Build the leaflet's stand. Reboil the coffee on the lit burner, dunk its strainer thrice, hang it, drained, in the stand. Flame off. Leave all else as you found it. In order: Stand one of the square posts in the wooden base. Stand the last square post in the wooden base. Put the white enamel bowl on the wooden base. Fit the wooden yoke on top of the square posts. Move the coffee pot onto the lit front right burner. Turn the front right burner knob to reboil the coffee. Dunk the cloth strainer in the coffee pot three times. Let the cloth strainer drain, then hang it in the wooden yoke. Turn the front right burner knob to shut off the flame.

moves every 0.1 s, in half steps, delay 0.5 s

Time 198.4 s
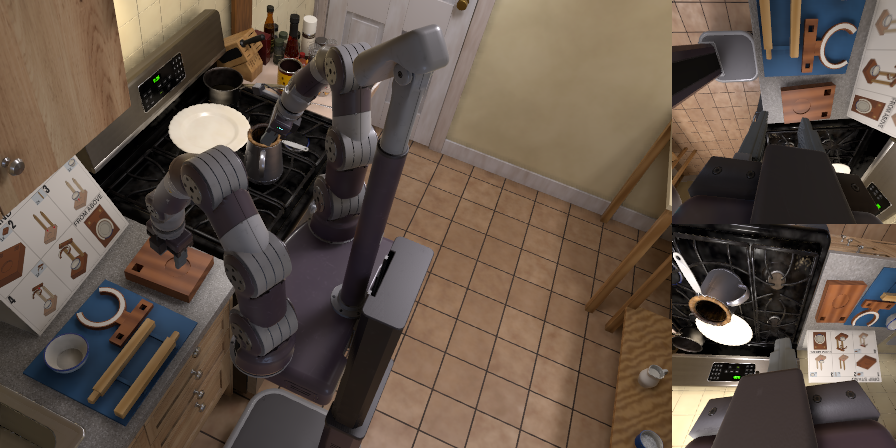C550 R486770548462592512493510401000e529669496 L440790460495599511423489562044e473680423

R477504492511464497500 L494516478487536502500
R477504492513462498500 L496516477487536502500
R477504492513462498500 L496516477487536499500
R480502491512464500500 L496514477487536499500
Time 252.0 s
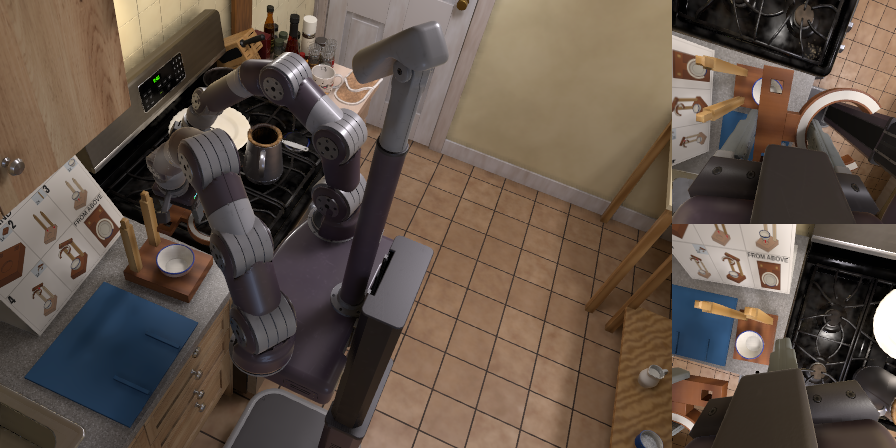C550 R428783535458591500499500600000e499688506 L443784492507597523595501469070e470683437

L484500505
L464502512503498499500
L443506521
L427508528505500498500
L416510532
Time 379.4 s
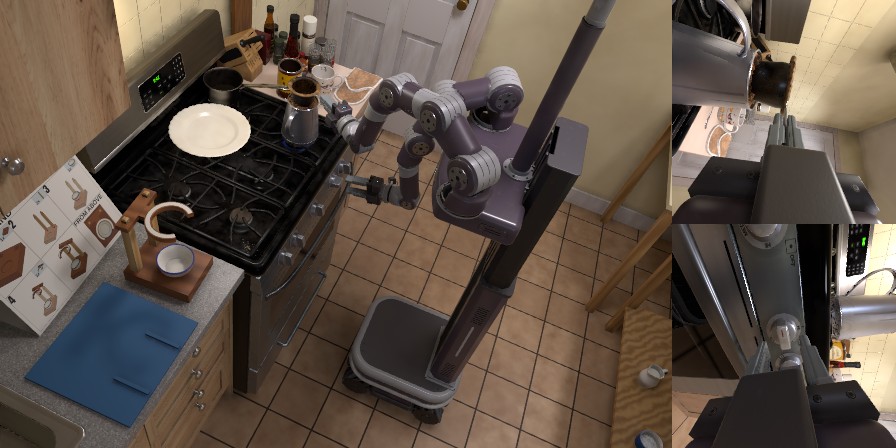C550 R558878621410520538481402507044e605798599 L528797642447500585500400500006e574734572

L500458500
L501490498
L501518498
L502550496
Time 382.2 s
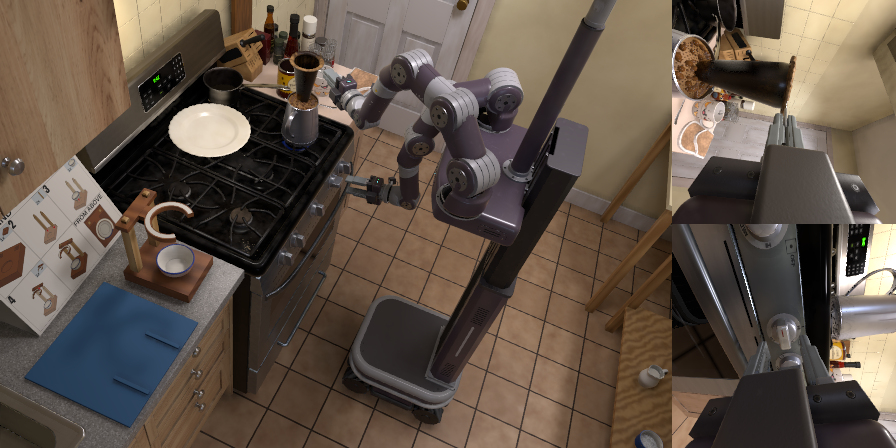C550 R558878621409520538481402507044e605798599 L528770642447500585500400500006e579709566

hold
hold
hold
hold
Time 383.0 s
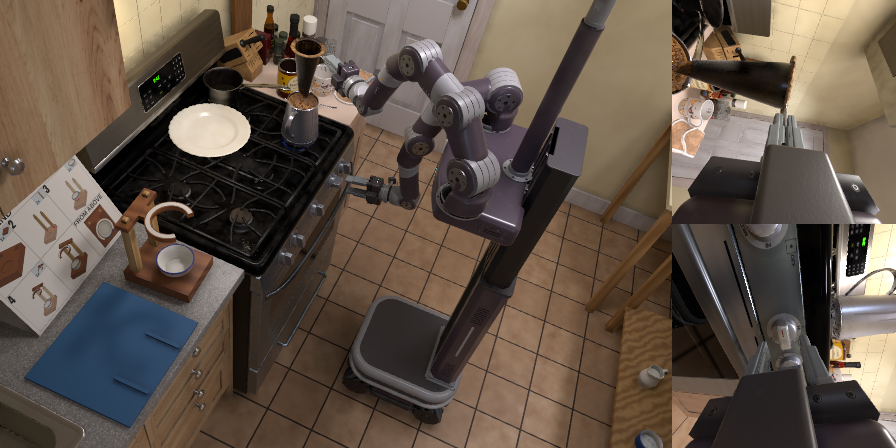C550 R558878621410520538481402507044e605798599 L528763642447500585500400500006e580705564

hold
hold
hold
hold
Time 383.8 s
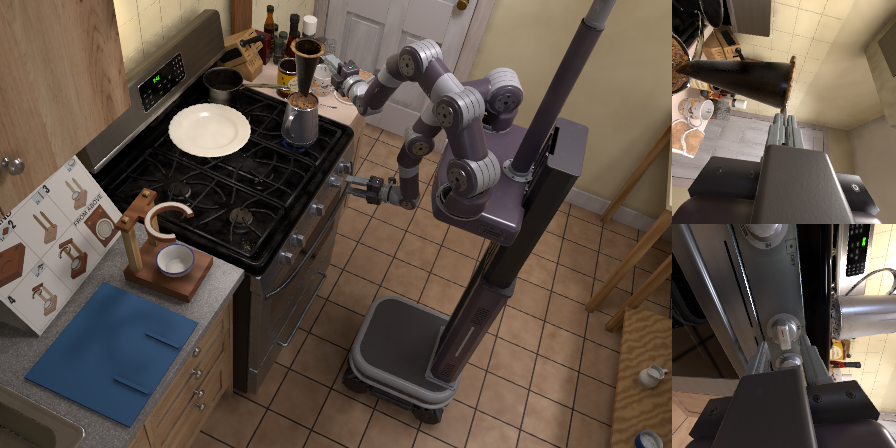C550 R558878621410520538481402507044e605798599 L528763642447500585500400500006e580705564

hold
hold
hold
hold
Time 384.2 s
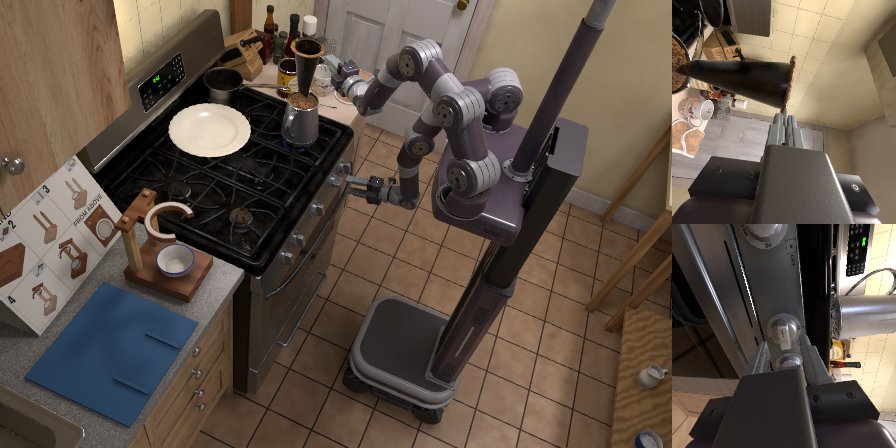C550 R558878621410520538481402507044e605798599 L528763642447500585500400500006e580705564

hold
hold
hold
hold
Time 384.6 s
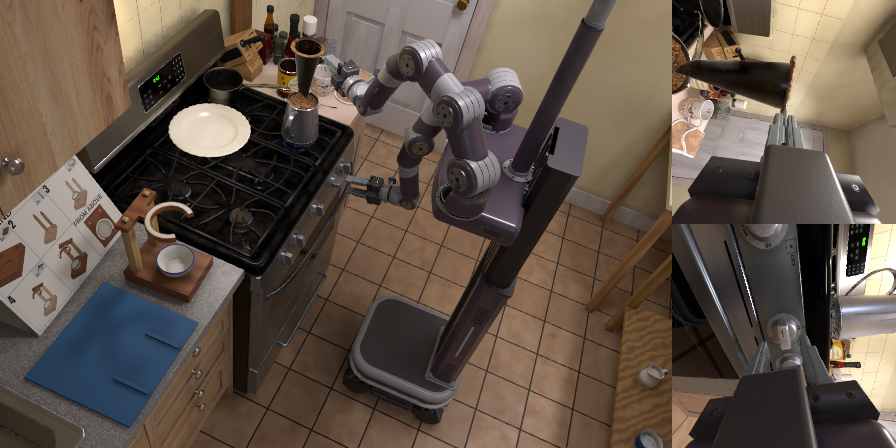C550 R558878621410520538481402507044e605798599 L528763642447500585500400500006e580705564

hold
hold
hold
hold
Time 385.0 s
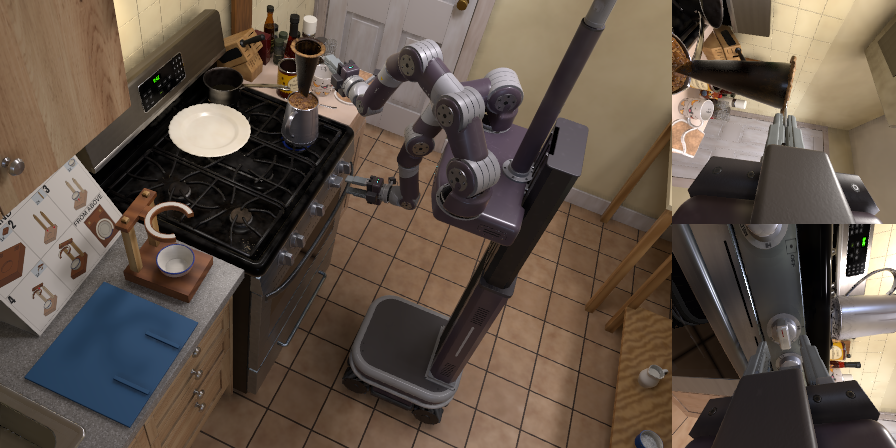C550 R558878621410520538481402507044e605798599 L528763642447500585500400500006e580705564

hold
hold
hold
hold
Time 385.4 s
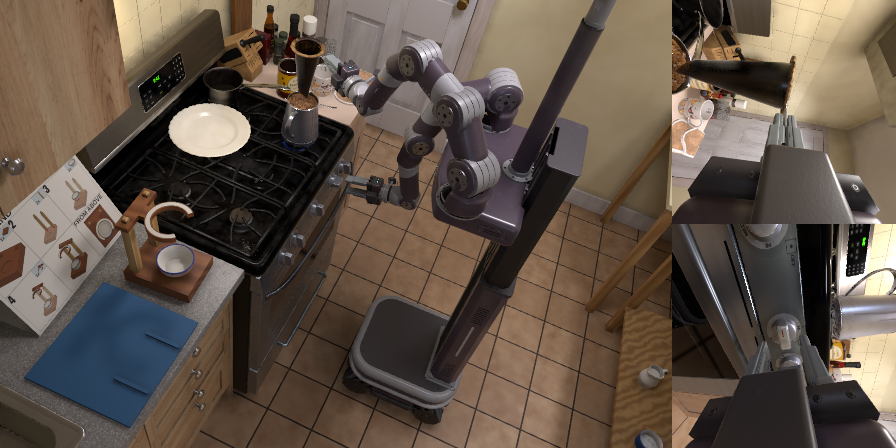C550 R558878621410520538481402507044e605798599 L528763642447500585500400500006e580705564

hold
hold
hold
hold
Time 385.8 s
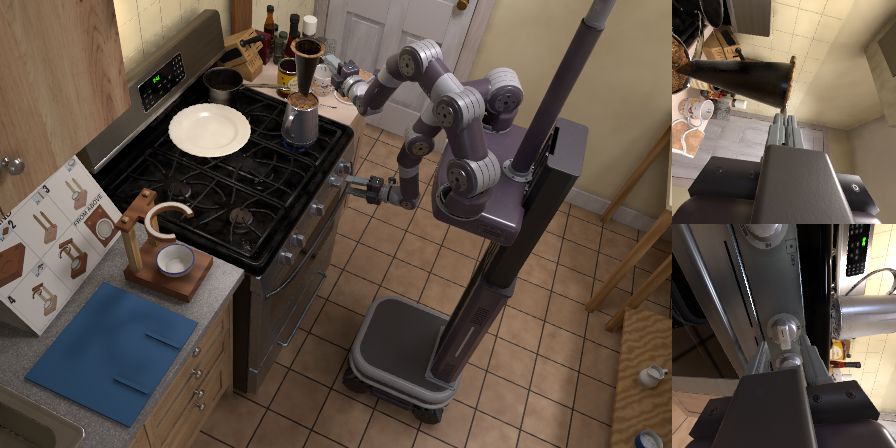C550 R558878621410520538481402507044e605798599 L528763642447500585500400500006e580705564

hold
hold
hold
hold
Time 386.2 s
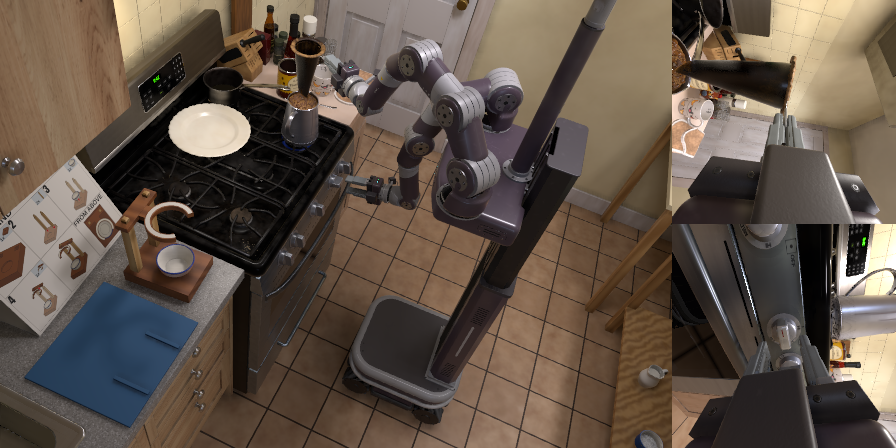C550 R558878621410520538481402507044e605798599 L528763642447500585500400500006e580705564

hold
hold
hold
hold
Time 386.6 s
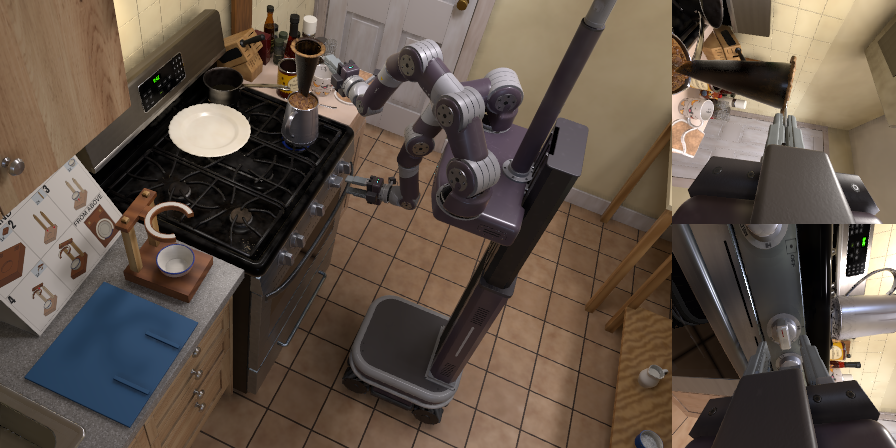C550 R558878621410520538481402507044e605798599 L528763642447500585500400500006e580705564

hold
hold
hold
hold
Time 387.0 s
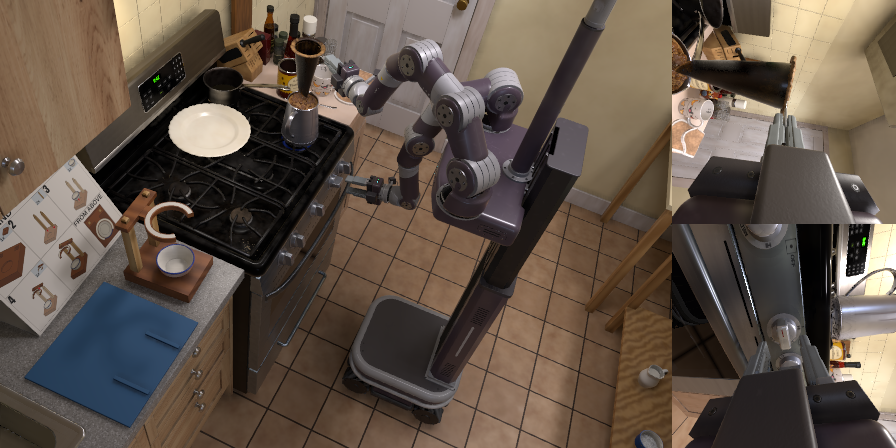C550 R558878621410520538481402507044e605798599 L528763642447500585500400500006e580705564

hold
hold
hold
hold
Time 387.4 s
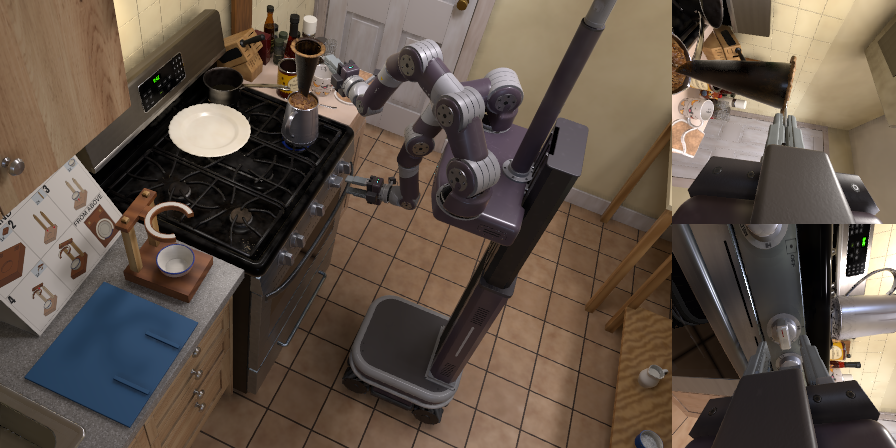C550 R558878621410520538481402507044e605798599 L528763642447500585500400500006e580705564

hold
hold
hold
hold
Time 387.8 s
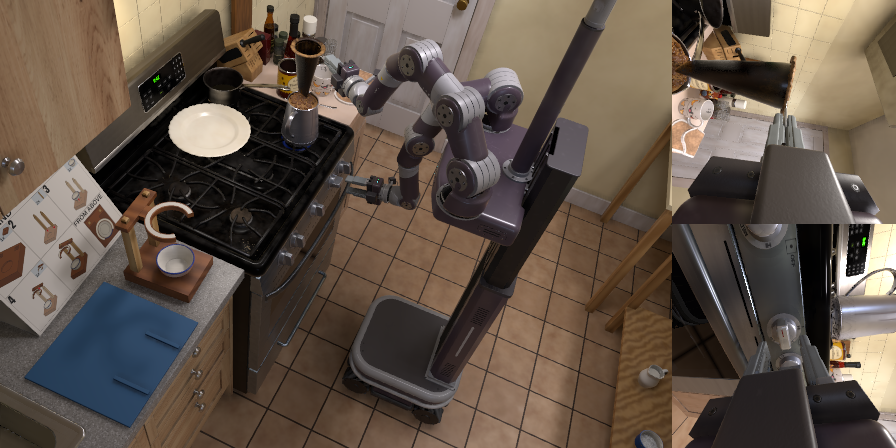C550 R558878621410520538481402507044e605798599 L528763642447500585500400500006e580705564

hold
hold
hold
hold
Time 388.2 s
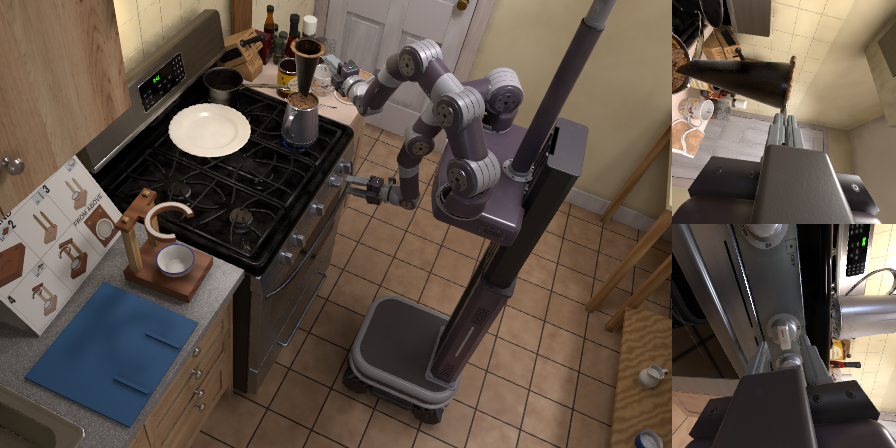C550 R558878621410520538481402507044e605798599 L528763642447500585500400500006e580705564

hold
hold
hold
hold
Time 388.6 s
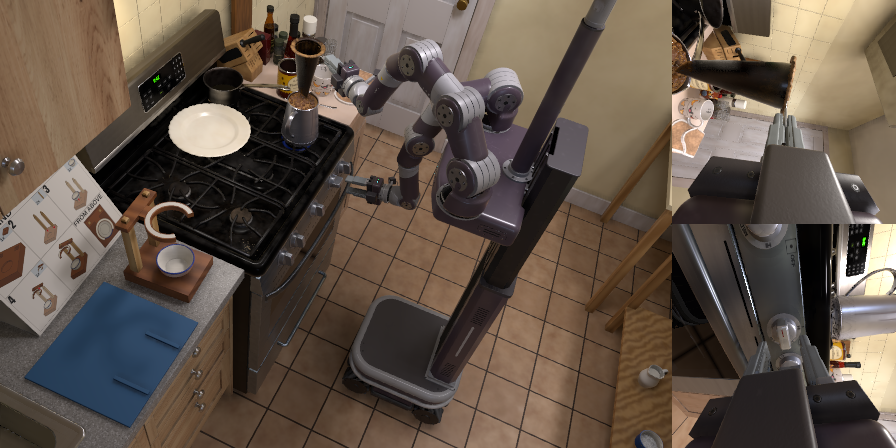C550 R558878621410520538481402507044e605798599 L528763642447500585500400500006e580705564

hold
hold
hold
hold
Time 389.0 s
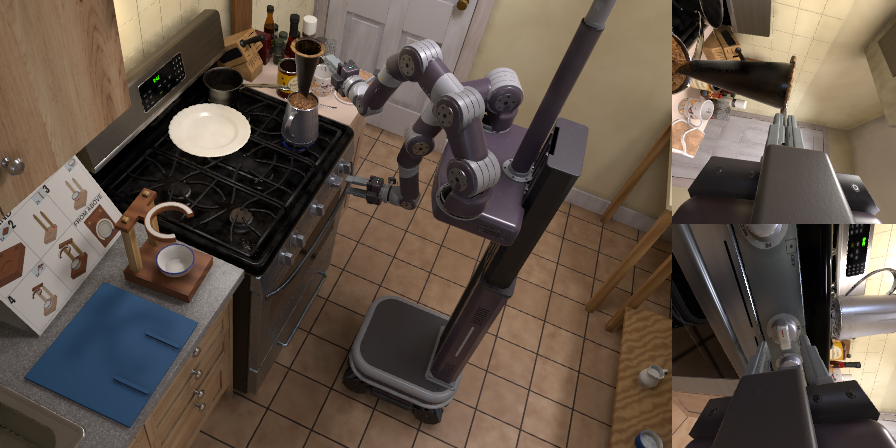C550 R558878621410520538481402507044e605798599 L528763642447500585500400500006e580705564

hold
hold
hold
hold
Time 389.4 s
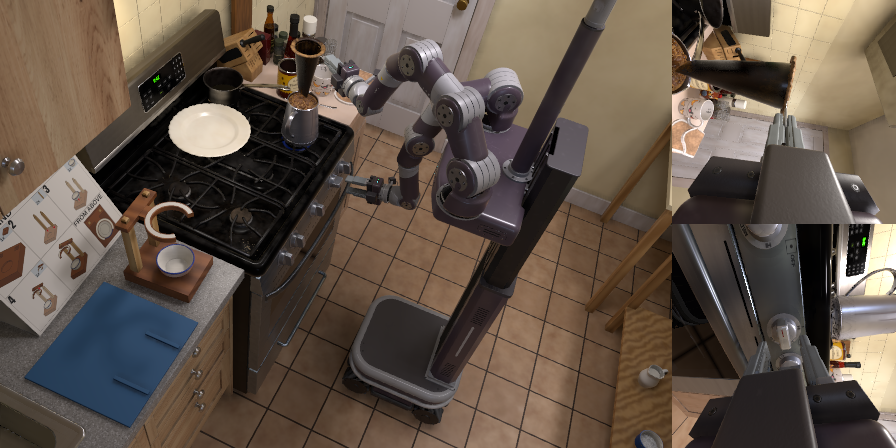C550 R558878621410520538481402507044e605798599 L528763642447500585500400500006e580705564

hold
hold
hold
hold
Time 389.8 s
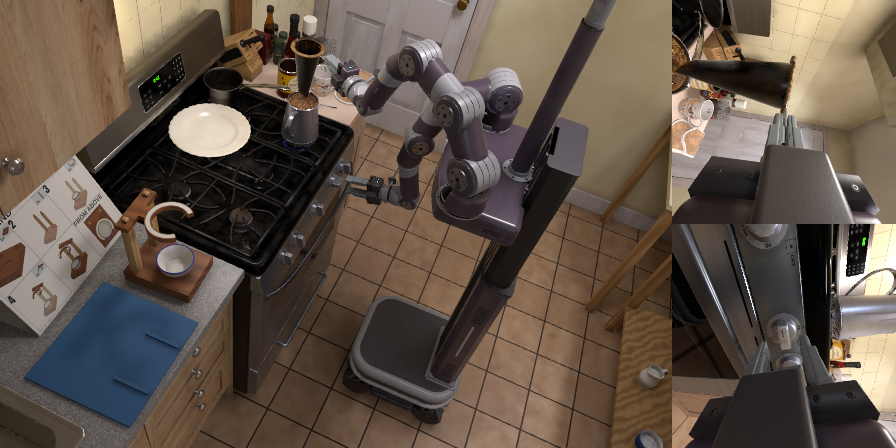C550 R558878621410520538481402507044e605798599 L528763642447500585500400500006e580705564

hold
hold
hold
hold
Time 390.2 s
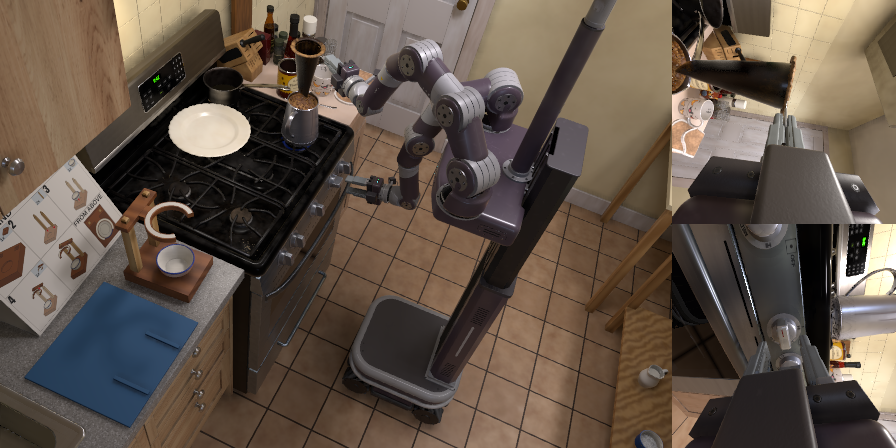C550 R558878621410520538481402507044e605798599 L528763642447500585500400500006e580705564

hold
hold
hold
hold
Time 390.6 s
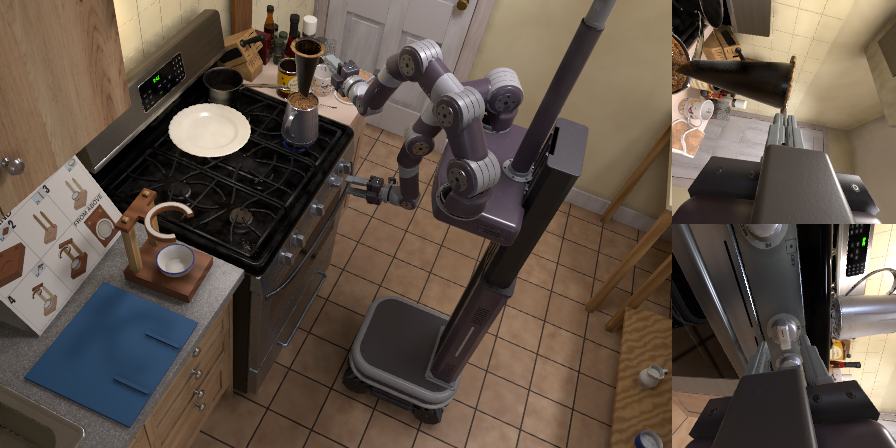C550 R558878621410520538481402507044e605798599 L528763642447500585500400500006e580705564

hold
hold
hold
hold
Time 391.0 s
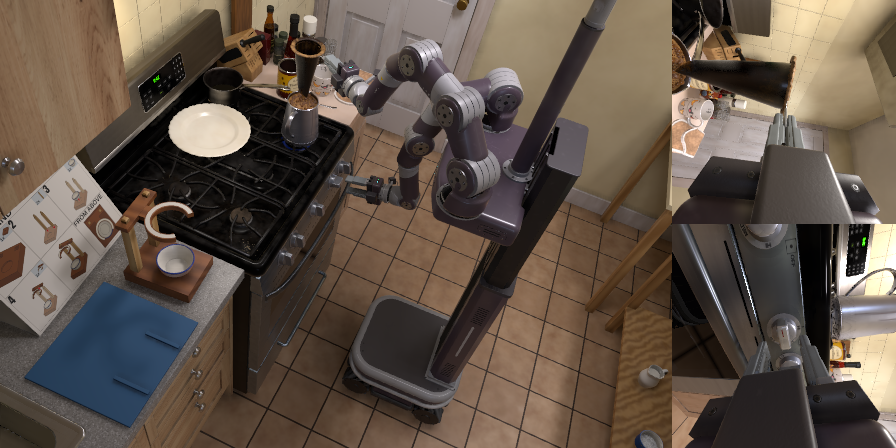C550 R558878621410520538481402507044e605798599 L528763642447500585500400500006e580705564

hold
hold
hold
hold
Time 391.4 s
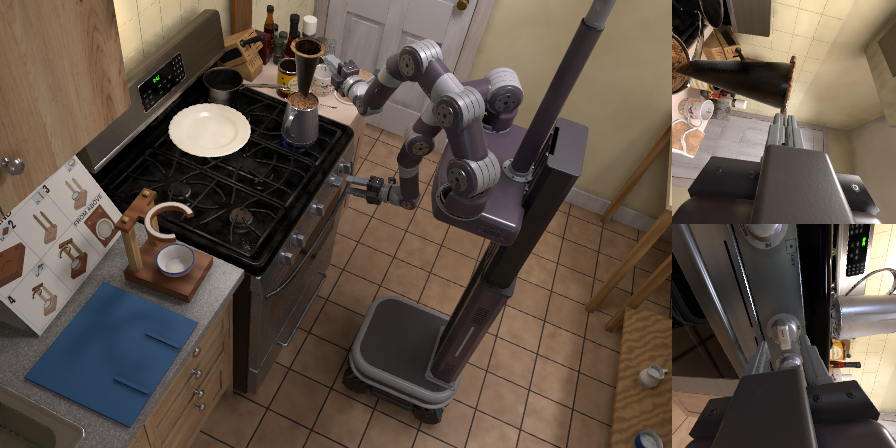C550 R558878621410520538481402507044e605798599 L528763642447500585500400500006e580705564

hold
hold
hold
hold
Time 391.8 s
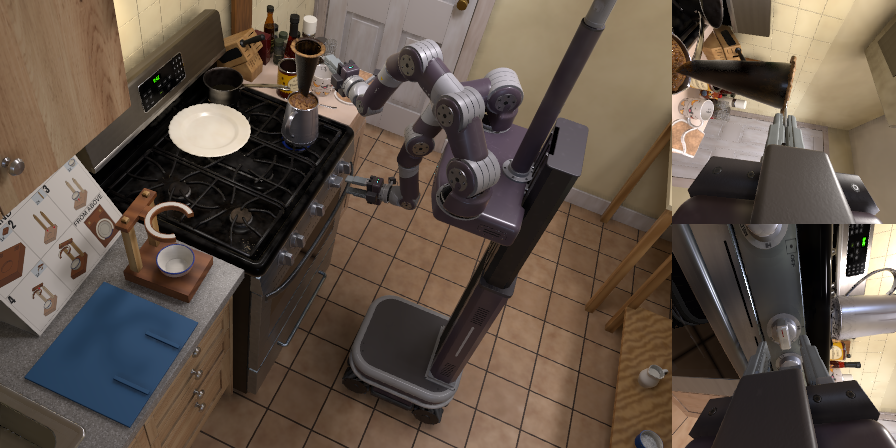C550 R558878621410520538481402507044e605798599 L528763642447500585500400500006e580705564

hold
hold
hold
hold
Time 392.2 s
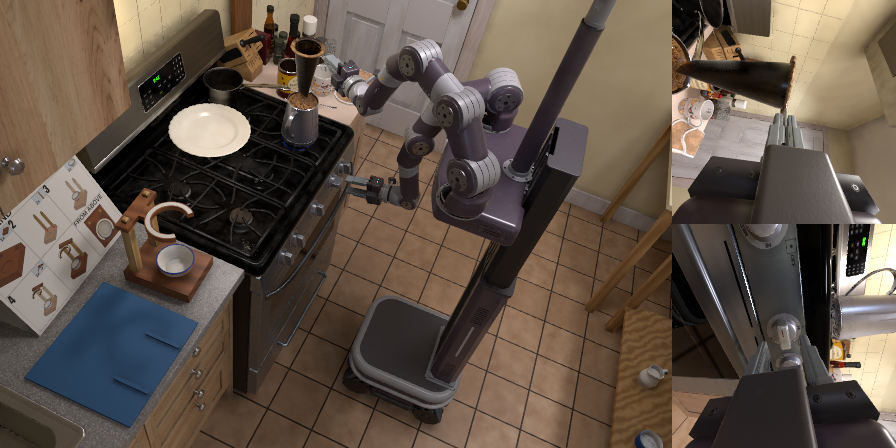C550 R558878621410520538481402507044e605798599 L528763642447500585500400500006e580705564

hold
hold
hold
hold
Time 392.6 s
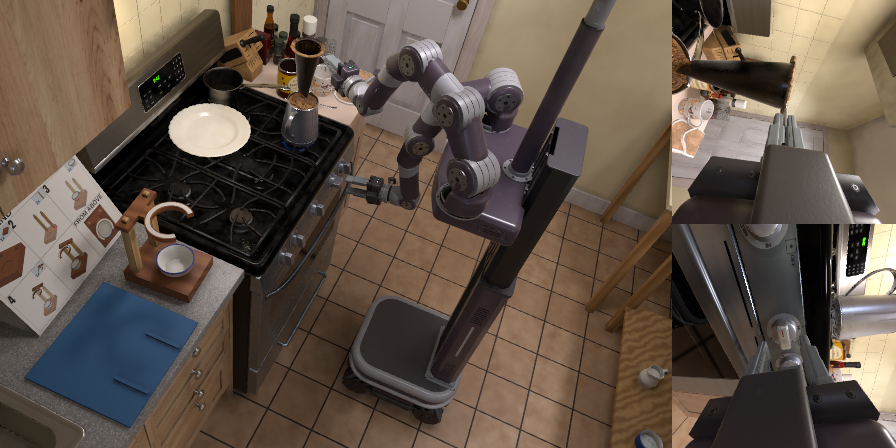C550 R558878621410520538481402507044e605798599 L528763642447500585500400500006e580705564

hold
hold
hold
hold
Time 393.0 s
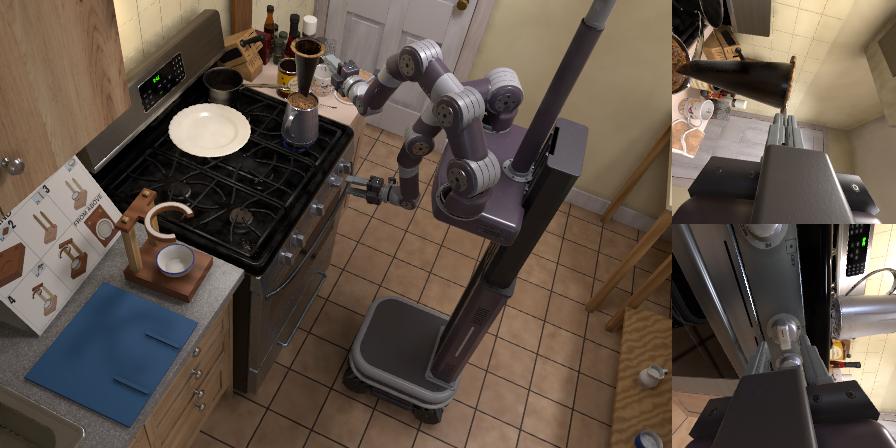C550 R558878621410520538481402507044e605798599 L528763642447500585500400500006e580705564

hold
hold
hold
hold
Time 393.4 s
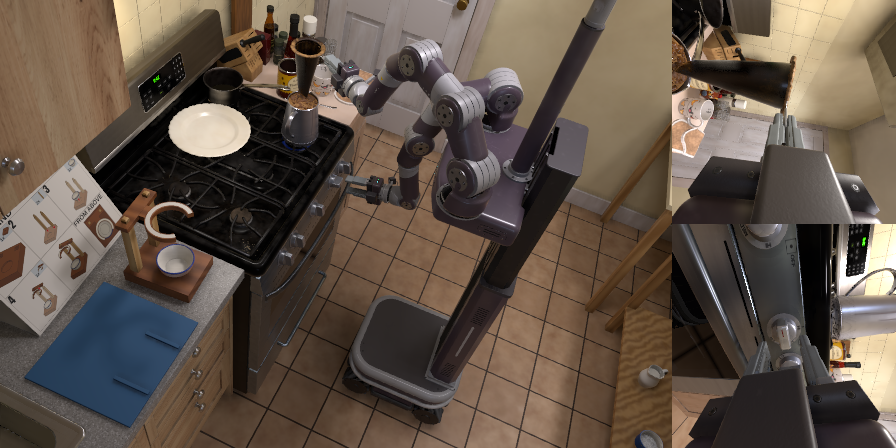C550 R558878621410520538481402507044e605798599 L528763642447500585500400500006e580705564

hold
hold
hold
hold
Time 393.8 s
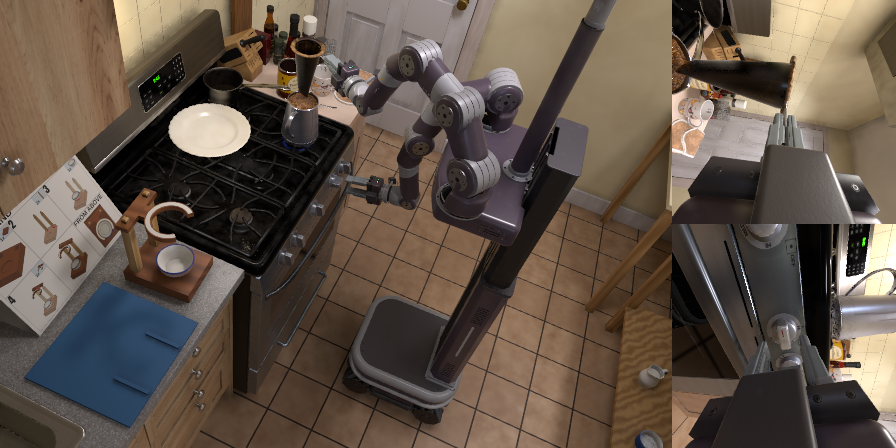C550 R558878621410520538481402507044e605798599 L528763642447500585500400500006e580705564

hold
hold
hold
hold
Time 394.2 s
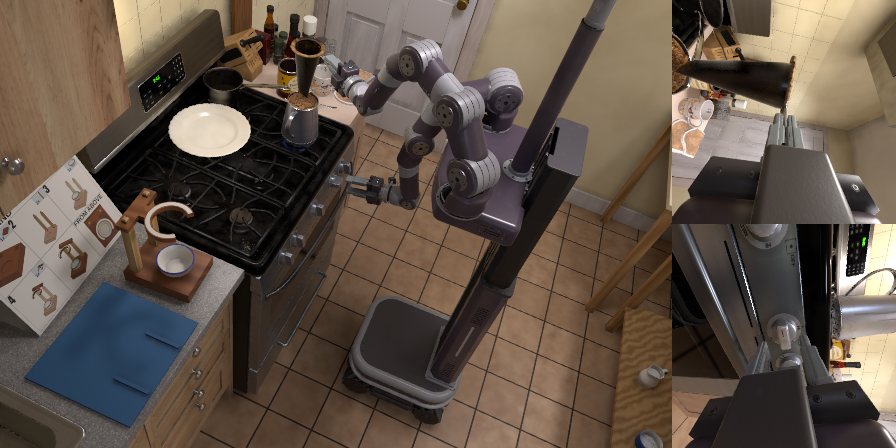C550 R558878621410520538481402507044e605798599 L528763642447500585500400500006e580705564

hold
hold
hold
hold
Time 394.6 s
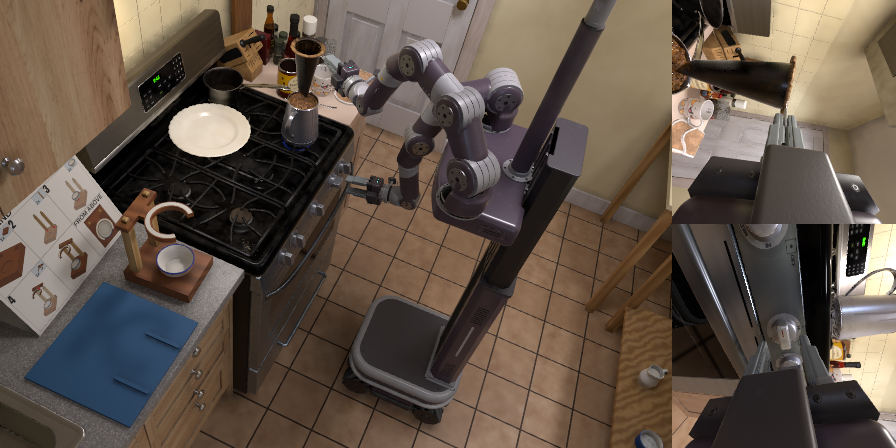C550 R558878621410520538481402507044e605798599 L528763642447500585500400500006e580705564

hold
hold
hold
hold
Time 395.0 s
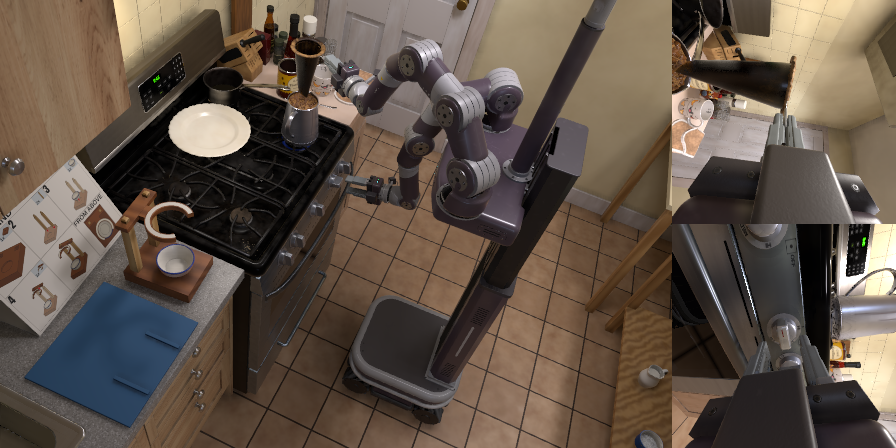C550 R558878621410520538481402507044e605798599 L528763642447500585500400500006e580705564

hold
hold
hold
hold
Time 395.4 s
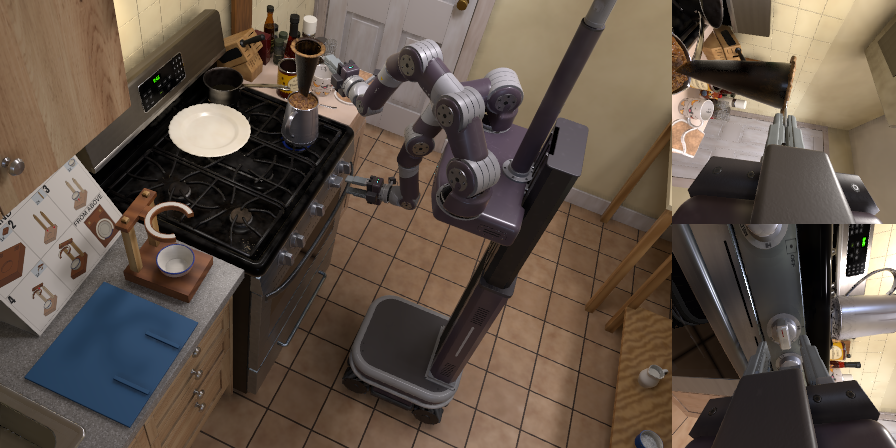C550 R558878621410520538481402507044e605798599 L528763642447500585500400500006e580705564

hold
hold
hold
hold
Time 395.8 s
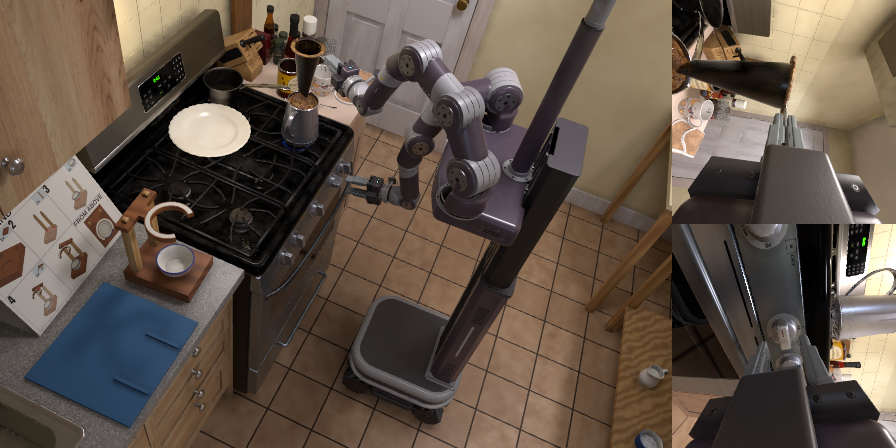C550 R558878621410520538481402507044e605798599 L528763642447500585500400500006e580705564

hold
hold
hold
hold
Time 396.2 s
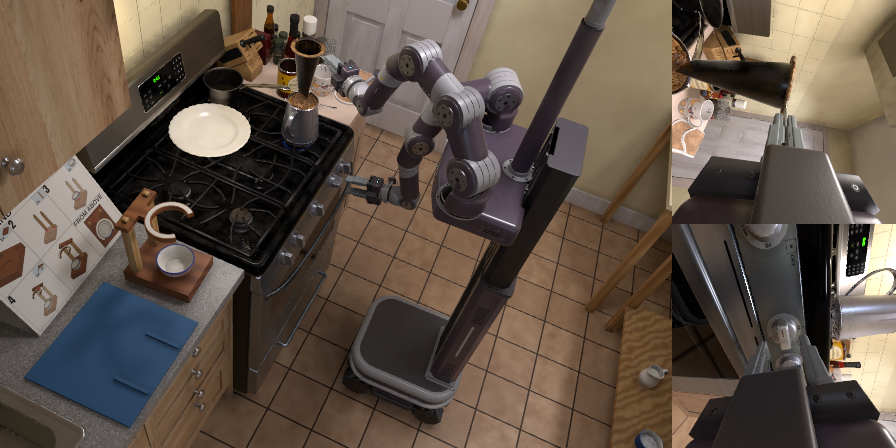C550 R558878621410520538481402507044e605798599 L528763642447500585500400500006e580705564

hold
hold
hold
hold
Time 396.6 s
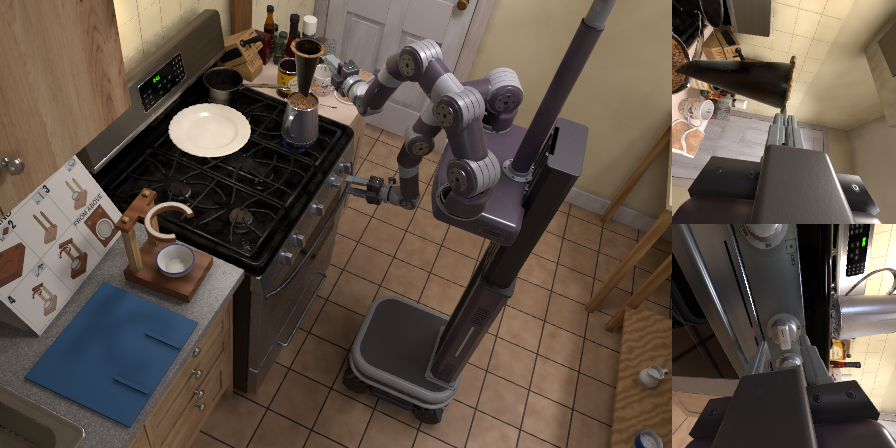C550 R558878621410520538481402507044e605798599 L528763642447500585500400500006e580705564

hold
hold
hold
hold
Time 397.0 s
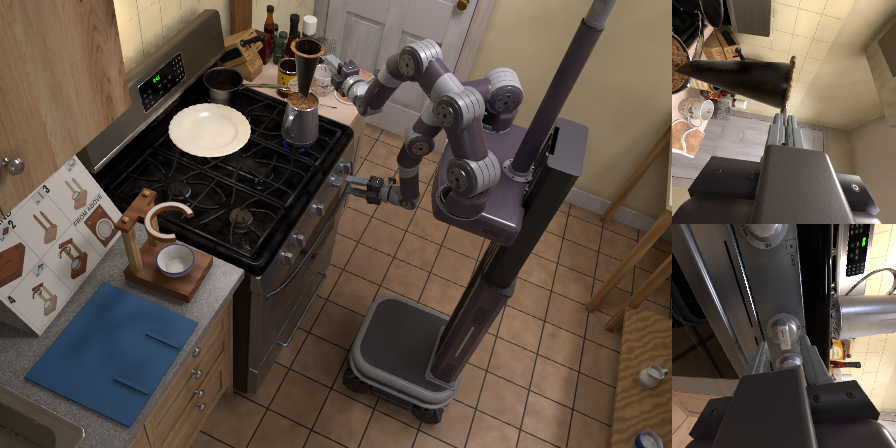C550 R558878621410520538481402507044e605798599 L528763642447500585500400500006e580705564

hold
hold
hold
hold
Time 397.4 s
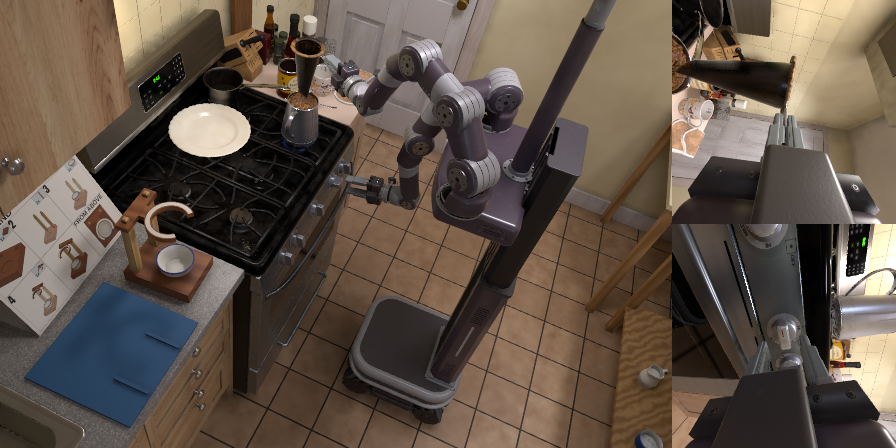C550 R558878621410520538481402507044e605798599 L528763642447500585500400500006e580705564

hold
hold
hold
hold
